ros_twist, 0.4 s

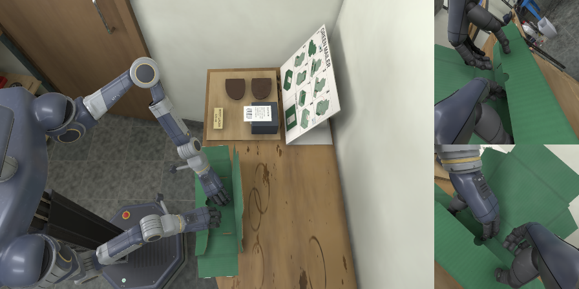R 478 -62 917, 35 7 -93, 92 18 36, 41, tips 15 17 124, 21 72 125, 4 75 125, -13 71 122, -28 72 109. L 519 44 875, 35 2 -94, -16 99 -3, 85, tips 10 5 123, 17 -94 126, 4 -96 125, -12 -97 122, -28 -97 106. Base. Camera 564 -340 2022, -2 46 -89, 99 -11 -8

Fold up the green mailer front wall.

right_twist: {linear: {x: 0.026, y: -0.003, z: -0.028}, angular: {x: -0.02, y: 0.01, z: 0.02}}
right_gripper: {position: 0.030}
right_thumb: {thumb_x: 0.000, thumb_y: -0.002, thumb_z: 0.001}
right_index: {index_x: 0.000, index_y: 0.005, index_z: 0.000}
right_middle: {middle_x: 0.000, middle_y: 0.000, middle_z: 0.000}
right_ring: {ring_x: 0.000, ring_y: 0.007, ring_z: 0.000}
right_little: {little_x: 0.000, little_y: 0.007, little_z: 0.000}
left_twist: {linear: {x: -0.002, y: 0.000, z: 0.002}, angular: {x: 0.00, y: -0.01, z: 0.00}}
left_gripper: {position: 0.083}
left_thumb: {thumb_x: 0.000, thumb_y: 0.000, thumb_z: 0.000}
left_index: {index_x: 0.000, index_y: 0.000, index_z: 0.000}
left_middle: {middle_x: 0.000, middle_y: 0.000, middle_z: 0.000}
left_ring: {ring_x: 0.000, ring_y: 0.000, ring_z: 0.000}
left_little: {little_x: 0.000, little_y: 0.000, little_z: 0.000}
cmd_vel: {linear: {x: 0.000, y: 0.000}, angular: {z: 0.000}}
